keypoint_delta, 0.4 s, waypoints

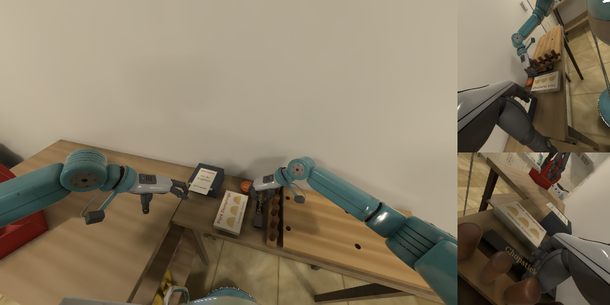R 130 564 324, 3 100 -1, -97 3 24, 23, tips 15 27 124, 21 65 125, 4 66 125. L -192 436 233, 0 100 0, -91 0 -42, 96, tips 15 12 123, 22 -106 124, 4 -107 126. Base. Camera 582, 0 69 72, 100 0 0

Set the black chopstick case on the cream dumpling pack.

R445459473484500503512499496t501514496i500490497m500494498 L500500500499499499499499499t500500501i500500500m500500500 B499500500
